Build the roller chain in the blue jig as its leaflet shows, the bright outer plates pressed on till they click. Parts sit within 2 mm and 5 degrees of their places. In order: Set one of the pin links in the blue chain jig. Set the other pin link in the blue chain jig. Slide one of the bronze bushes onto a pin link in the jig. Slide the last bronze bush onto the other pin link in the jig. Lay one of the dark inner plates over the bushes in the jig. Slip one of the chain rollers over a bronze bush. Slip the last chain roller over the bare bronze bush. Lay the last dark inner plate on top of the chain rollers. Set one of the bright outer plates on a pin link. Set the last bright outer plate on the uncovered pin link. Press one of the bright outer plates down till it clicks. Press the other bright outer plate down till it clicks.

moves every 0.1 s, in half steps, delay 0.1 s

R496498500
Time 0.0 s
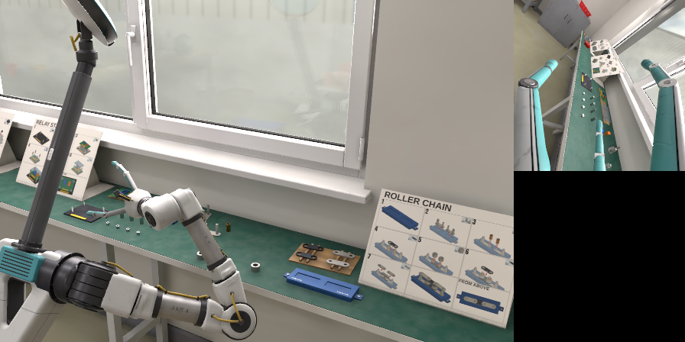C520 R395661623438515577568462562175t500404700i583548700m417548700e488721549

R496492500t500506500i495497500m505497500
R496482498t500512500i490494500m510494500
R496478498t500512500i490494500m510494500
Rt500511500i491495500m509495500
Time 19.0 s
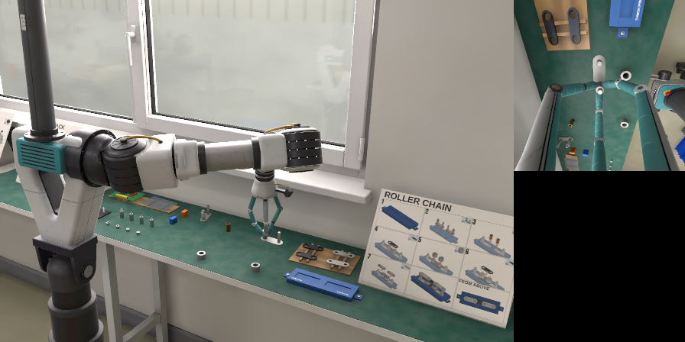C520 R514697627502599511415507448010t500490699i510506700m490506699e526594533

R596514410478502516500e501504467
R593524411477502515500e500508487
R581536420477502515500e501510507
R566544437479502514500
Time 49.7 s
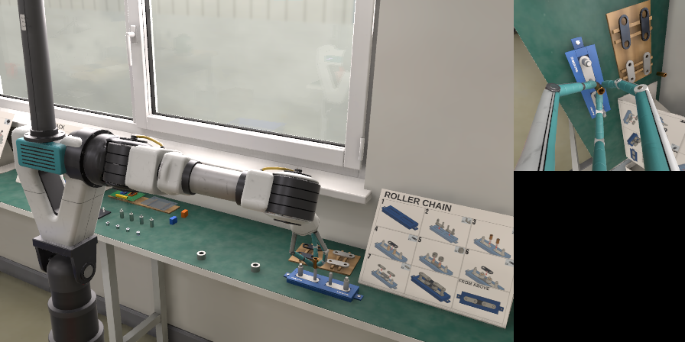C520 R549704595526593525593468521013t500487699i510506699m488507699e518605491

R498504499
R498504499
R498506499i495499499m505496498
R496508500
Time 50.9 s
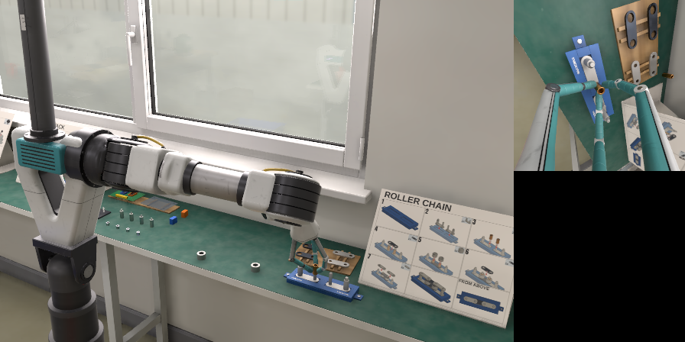C520 R549709595526593525593468521013t500487699i510506699m488507699e519606492

R496510500
R496510500
R498510499
R498510499
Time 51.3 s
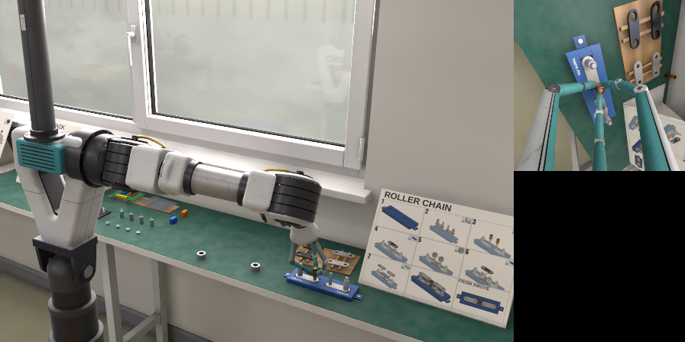C520 R549711595526593525593468521013t500487699i510506700m488507699e519606493

R498510499
R496510498
hold
hold
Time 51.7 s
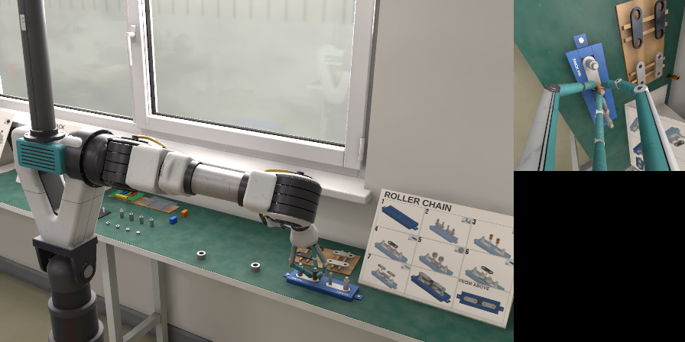C520 R549714595526593525593468521013t500487699i510506700m488507699e519607494

R497498501
hold
hold
Rt500501500i498499499m503498499
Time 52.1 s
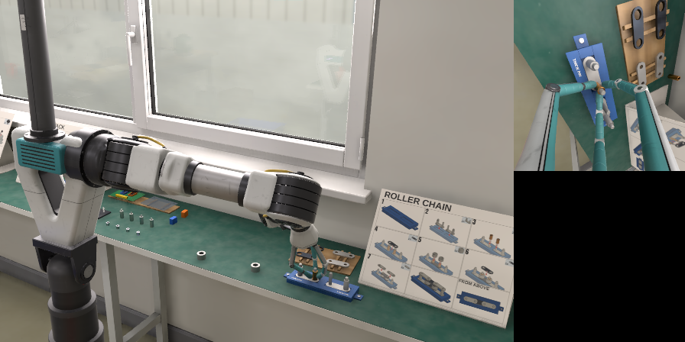C520 R549714595526593525593468521013t500487699i510506700m488507699e520607494

Rt500501500i500500501m501500500
Rt500499500i501501500m499501500
Rt500498500i501501500m498501500
Rt500497500i502501500m498501500
Rt500498500i502501500
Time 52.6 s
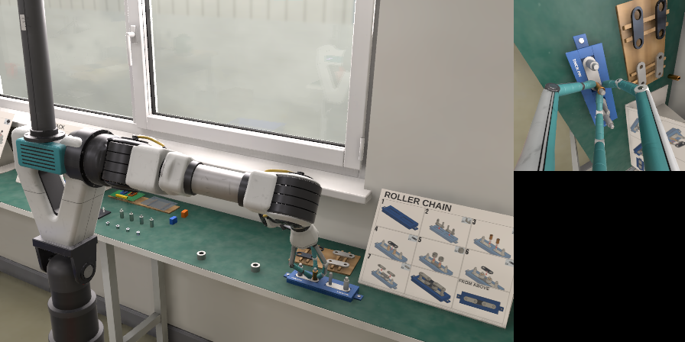C520 R549714595526593525593468521017t500484699i512507700m486508699e520607494

Ri504502500
Rt500499500m499500500
hold
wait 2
R498484499t500498500i502501499m498501500
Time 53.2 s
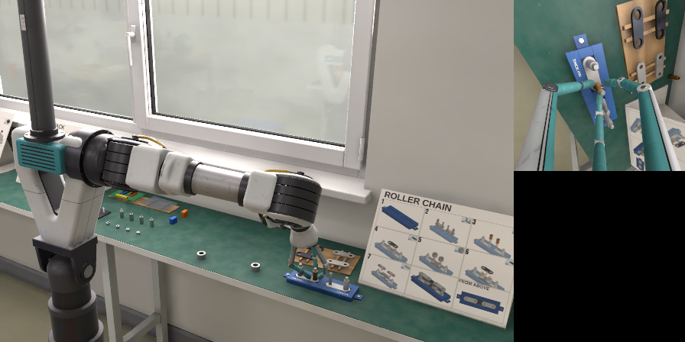C520 R549714595526593525593468521022t500483699i515509700m485508699e520607494

R498468499
R498442499499498497500
R500426504498494495500m499501500
R513434522497484489500
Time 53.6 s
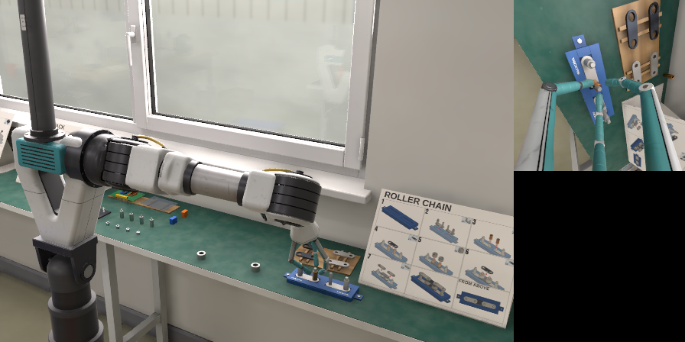C520 R549708595527593525592468521026t500481699i517510699m483509699e519606493

R528454546496474482500
R541480564492466476500
R548492572492464471500e522514558
R550500573492462471500
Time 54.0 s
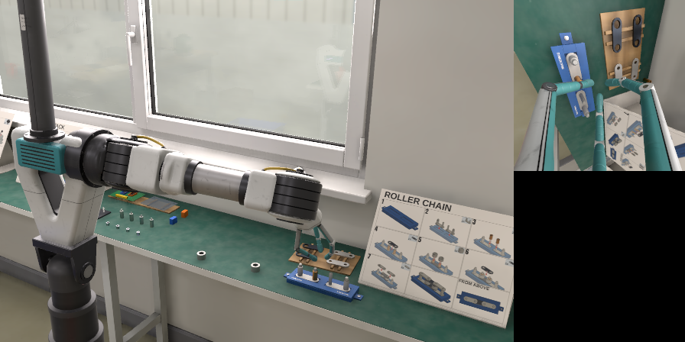C520 R554701603532591527584459536027t500481699i517510699m483510699e520606495

R553500572491462469500
R555506569490464470500
R557510565489464469500
R560512562489466469500
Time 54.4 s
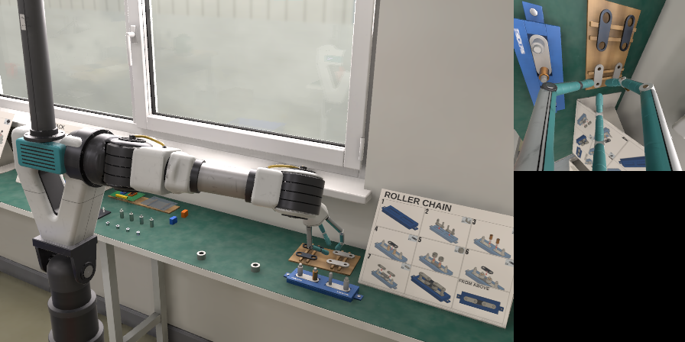C520 R564702615541586530566449555027t500481699i517510699m483510699e523609506

R563512557488466467500
R567514554488466467500e507516560
R569516549487468469500
R574514549487472473500
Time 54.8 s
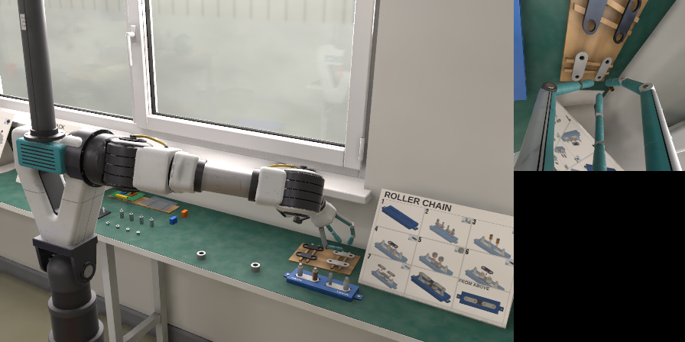C520 R576705626550580533544444570027t500481699i517510699m483510699e525612516

R576516548490478477500
R581516548494486486500
R581516544
R568510535
